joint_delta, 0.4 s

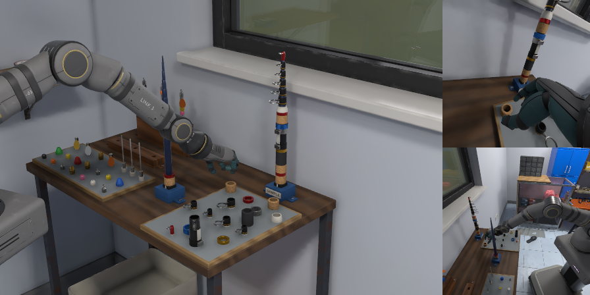R joints 20 64 -9 71 8 -1 48, 645 -263 78, 46 21 -86, 41 -91 0, 22, tips 13 15 105, 12 64 105, 5 37 62. Torso joints 564. Base. Camera -677 -905 748, 83 41 -38, 43 -90 -2

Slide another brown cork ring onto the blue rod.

R505549496426504524502501t500500500i500500500m500500500 B500500500
